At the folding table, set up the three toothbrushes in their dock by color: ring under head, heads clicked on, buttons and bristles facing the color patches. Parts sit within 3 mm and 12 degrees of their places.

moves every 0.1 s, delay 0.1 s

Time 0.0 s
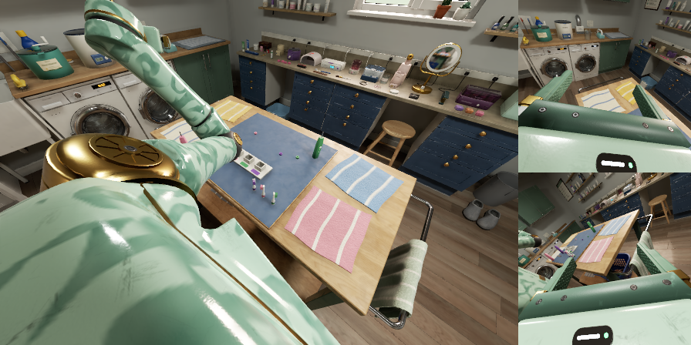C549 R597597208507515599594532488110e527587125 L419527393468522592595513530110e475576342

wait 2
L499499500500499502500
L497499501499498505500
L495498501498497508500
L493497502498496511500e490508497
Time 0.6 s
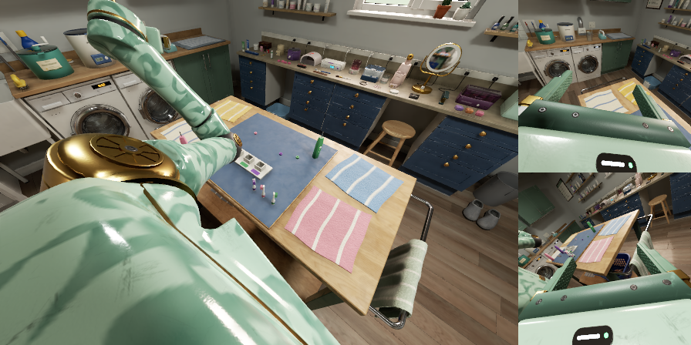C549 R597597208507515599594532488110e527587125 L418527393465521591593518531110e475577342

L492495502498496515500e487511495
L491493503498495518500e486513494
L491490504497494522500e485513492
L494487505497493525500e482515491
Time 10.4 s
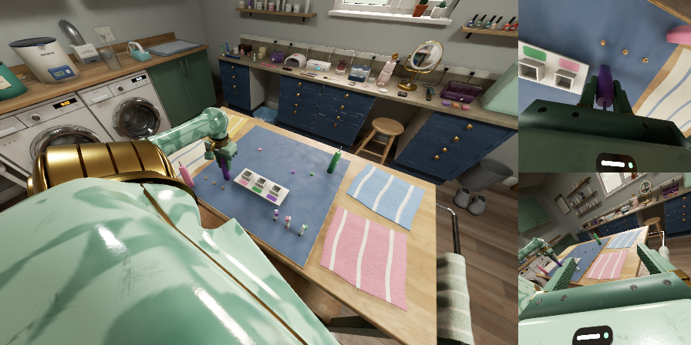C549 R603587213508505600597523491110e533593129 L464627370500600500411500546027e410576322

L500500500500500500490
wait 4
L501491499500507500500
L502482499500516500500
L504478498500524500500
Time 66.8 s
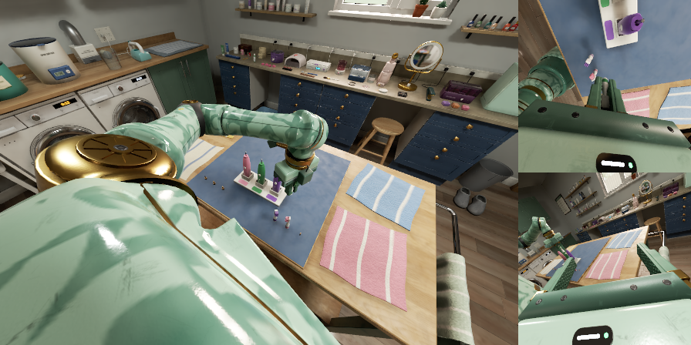C549 R603587213508505600597523491110e533593129 L522606327500600499589500546012e455560351

L483488526500530501500
L482489526500530501500
L482490526500530500500
L481491527500530499500
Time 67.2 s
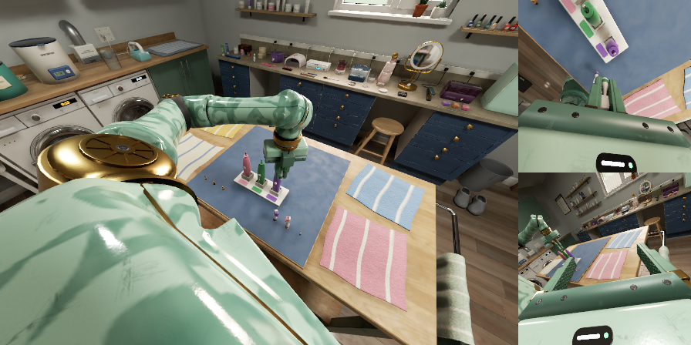C549 R603587213508505600597523491110e533593129 L515601338500600499600501504012e446556351

L480492527500530500500
L480494527500530500500
L480497526500529500500
L481500524500524500500
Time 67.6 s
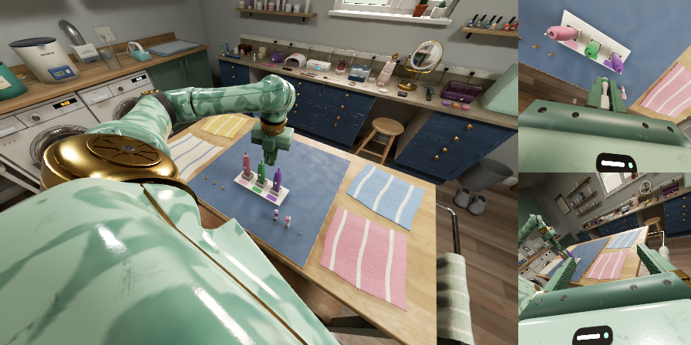C549 R603587213508505600597523491110e533593129 L508598348500600499594500467012e436553349

L483502521501518500500
L489503513500509500500
L494502506500503500500
hold
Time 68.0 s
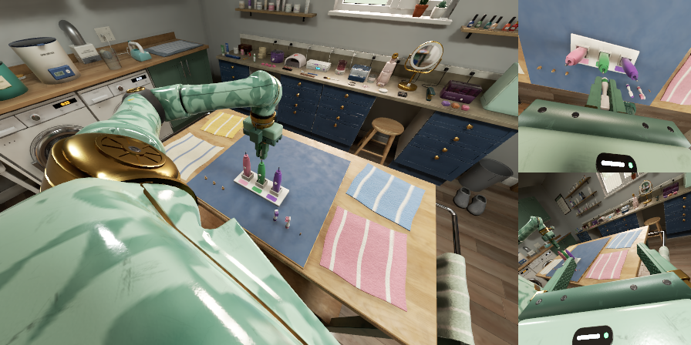C549 R603587213508505600597523491110e533593129 L501599357500600499582500443012e430551347

L500500501
hold
hold
hold
hold
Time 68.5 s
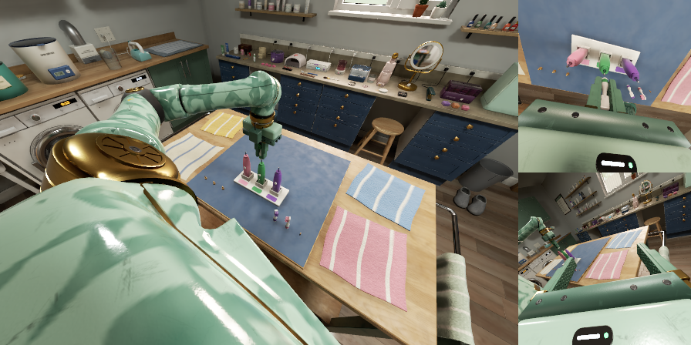C549 R603587213508505600597523491110e533593129 L501599357500600500582500443012e430551347

hold
L501501502501501499500
L501502505502501499500
L501504505502501499500
L501505502
L500507500
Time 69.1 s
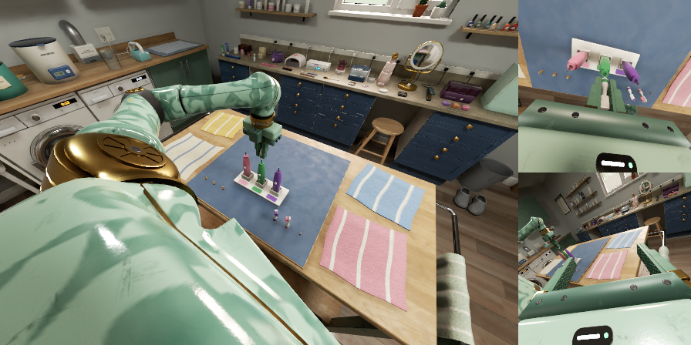C549 R603587213508505600597523491110e533593129 L501600359501600502582500442012e429551347

L500508500
L500508500
L500508500
hold
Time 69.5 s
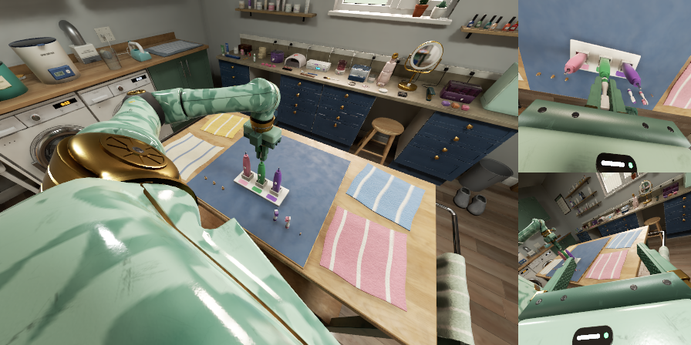C549 R603587213508505600597523491110e533593129 L501603359501600502582500442012e429552347

hold
hold
L499509500
L499515499
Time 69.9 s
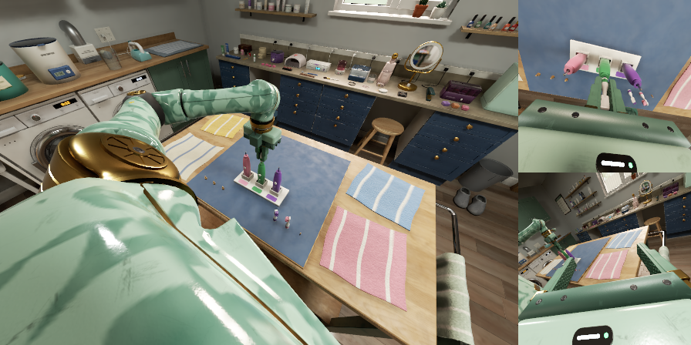C549 R603587213508505600597523491110e533593130 L501604359501600502582500442012e429553347

L500517499e500510498
L499518499
L499518500
hold
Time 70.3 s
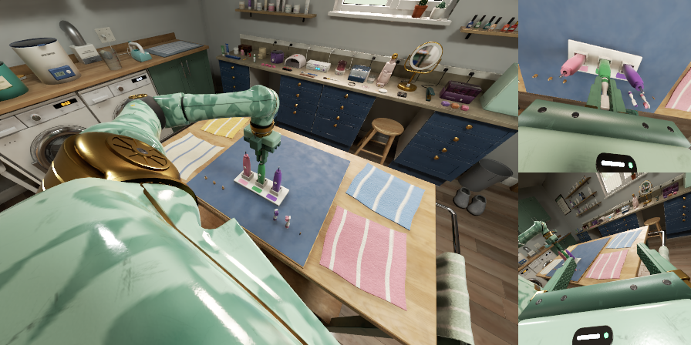C549 R603587213508505600597523491110e533593130 L501607359502600503582500442012e429554347

hold
L499506500
L500500499499500501516
L500499500
hold
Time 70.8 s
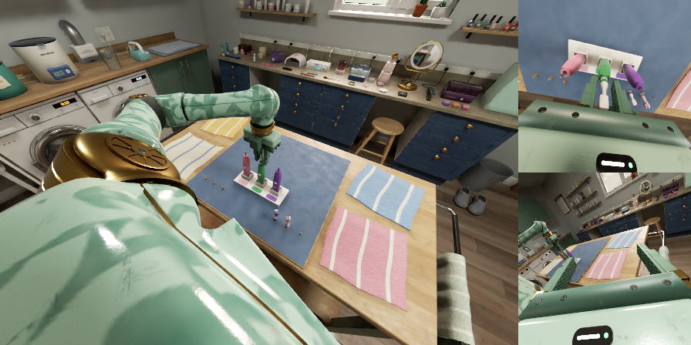C549 R603587213508505600597523491110e533593129 L501607358501600502582500442028e429554346

hold
hold
hold
L494490492
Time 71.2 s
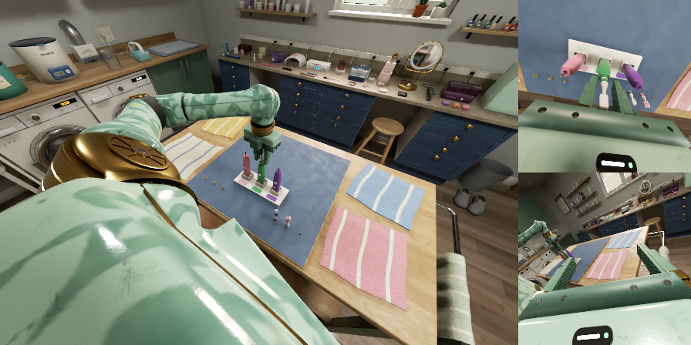C549 R603587213508505600597523491110e533593129 L501607359501600502582500442028e429554346

L489481482500501499500
L489476469500508498500
L493479460499517497500
L507496458500525495500
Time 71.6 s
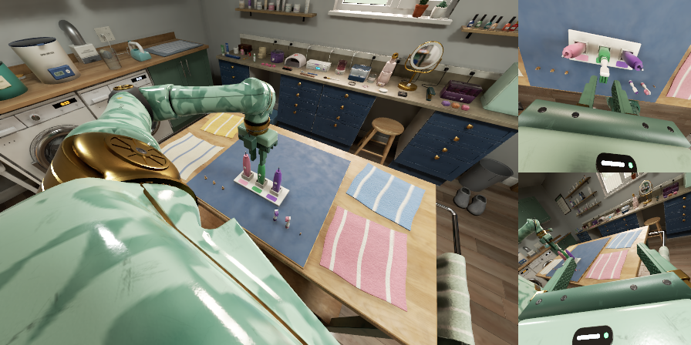C549 R603587213508505600597522491110e533593129 L498599350503600502577499436028e425549345

L521514460500529494503
L529526462500531494500
L531529465501531494500
L531530466502531493500
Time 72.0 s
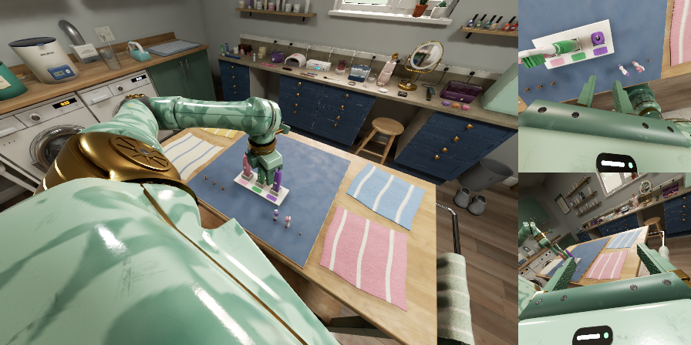C549 R603587213508505600597523491110e533593129 L504604335510599500549495413031e428554345

L531530466503531492500
L529529467503529492500
L526526470504526493500
L521522476503520495500
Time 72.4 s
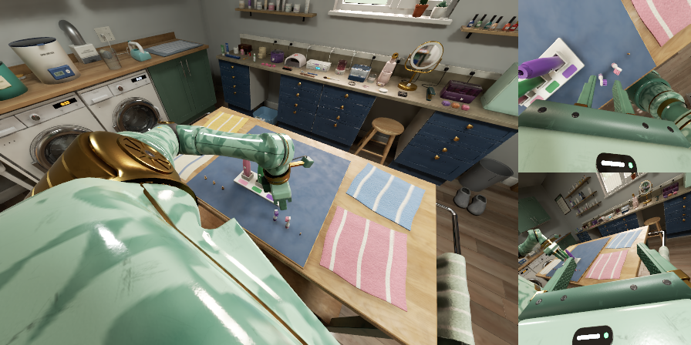C549 R603587213508505600597523491110e533593129 L517616321520598497507496400031e438571343

L515516482502514496500
L508509490501507498500
L503503496
hold
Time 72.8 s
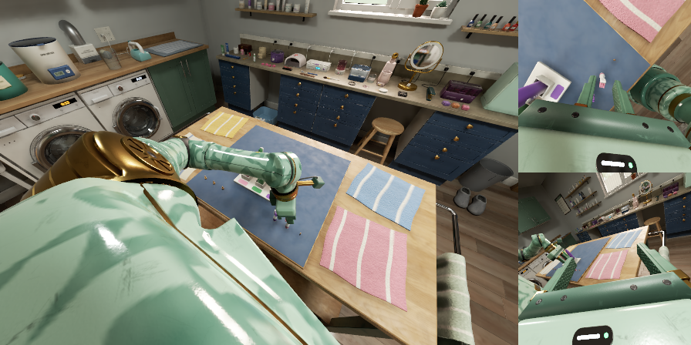C549 R603587213508505600597523491110e533593129 L524624313524597496485500401031e443580340

hold
L500509501e497507494
L500519501
L500528500500501500500
L501530500
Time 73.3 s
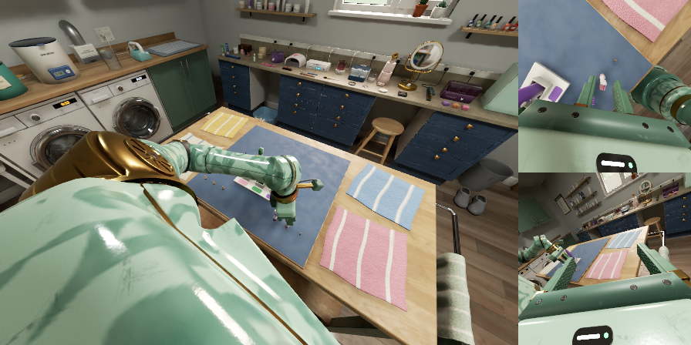C549 R603587213508505600597523491110e533593129 L524626313524597496485500401031e443582337

L500528500
L499523499
L499517500
L500511500
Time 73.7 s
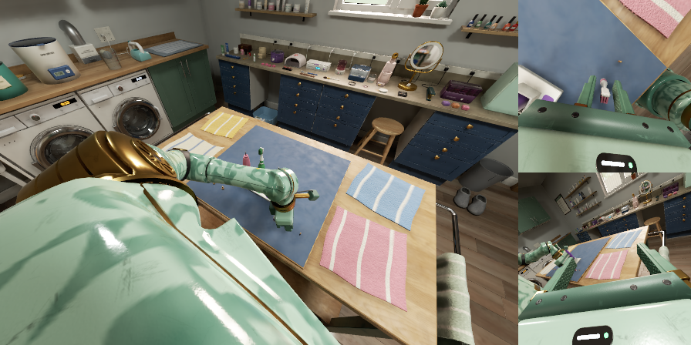C549 R603587213508505600597523491110e533593129 L524639313524597496484500401031e441586334

L500505500
hold
hold
L500500500501500500469
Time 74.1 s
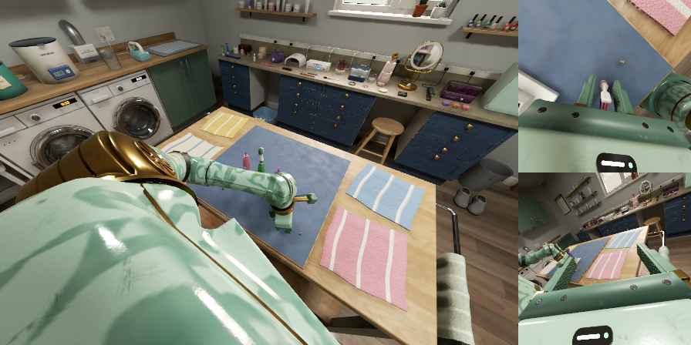C549 R603587213508505600597523491110e533593129 L524642314524597496484500401031e441587333

hold
L500500500500500500500
hold
hold
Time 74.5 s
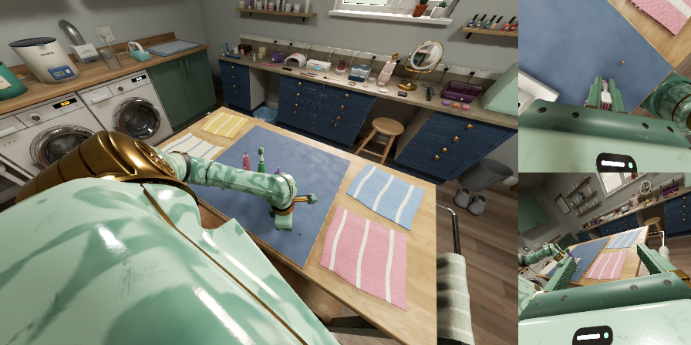C549 R603587213508505600597523491110e533593129 L524642314524597496484500401012e441588333

hold
L500486500
L499471502
L491460510
L483456520499499500500
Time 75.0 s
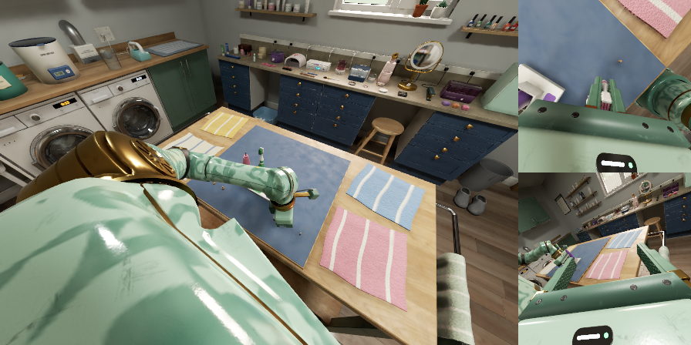C549 R603587213508505600597523491110e533593129 L524635314524597496484500401012e441585335

L475456527499492500500
L471459531500483500500e469457511
L466464532500475501500
L462469534500470501500
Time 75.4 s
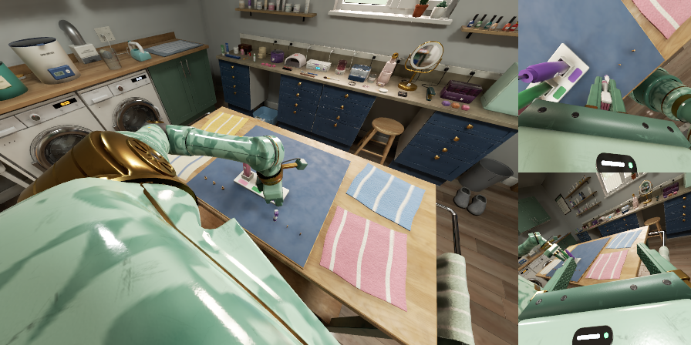C549 R603587213508505600597523491110e533593129 L513617325525597500500500400012e431569341

L457476536500468500500
L456482537500468500500
L458483540500468500500
L463483544500468501500
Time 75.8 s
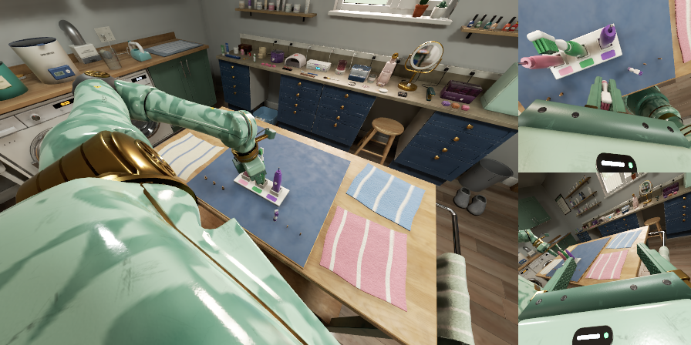C549 R603587213508505600597523491110e533593129 L498609338523597509539500408012e416540341

L472484547501470501500
L481485547501472500500
L490487541500479500500
L496490531500486501500
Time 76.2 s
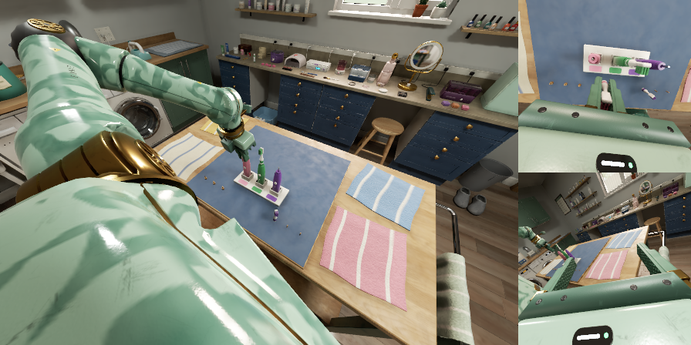C549 R603587213508505600597523491110e533593129 L486601359516597519577500437012e412521336

L500495518
L501497509501498500500
L501499503
hold
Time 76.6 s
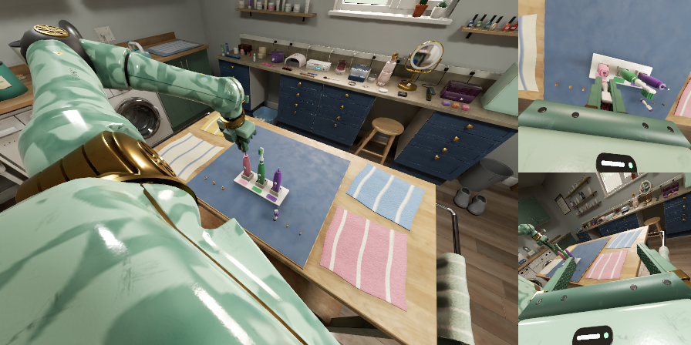C549 R603587213508505600597523491110e533593129 L486599366513597520583500444012e412523337

hold
hold
hold
L500499500
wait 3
L502501504
L504503508501500500500
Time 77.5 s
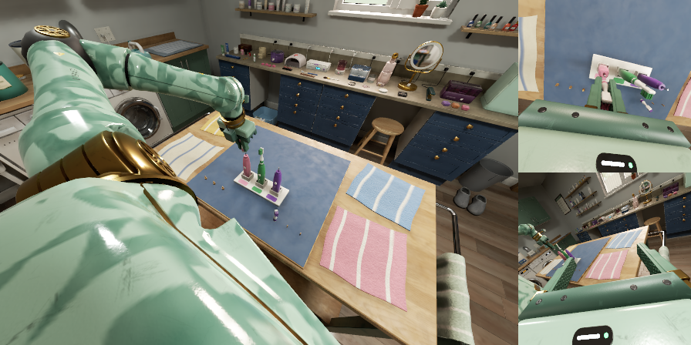C549 R603587213508505600597523491110e533593129 L486599367514597520582500443012e412523337

L504506507
L502508503
L501508500
L500508500
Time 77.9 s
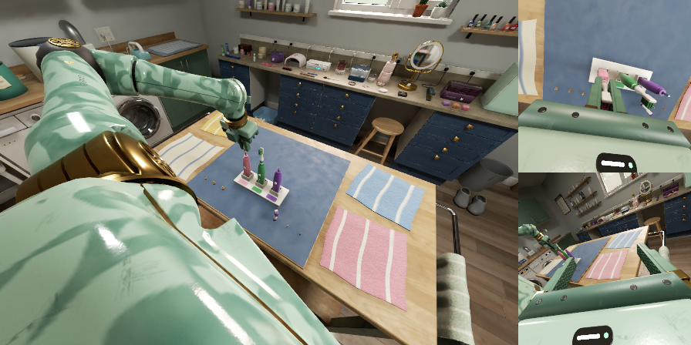C549 R603587213508505600597523491110e533593129 L487601369514597521582501443012e413527338

L500508500
L500508500
hold
hold
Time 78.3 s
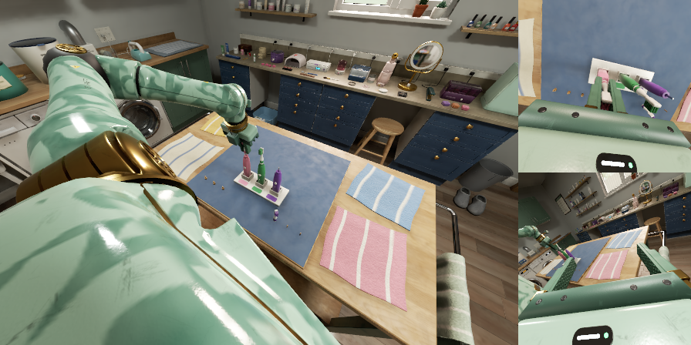C549 R603587213508505600597523491110e533593129 L488604369514597521582501443012e413529339

L500503500
hold
L500503500500500500500
L499507500
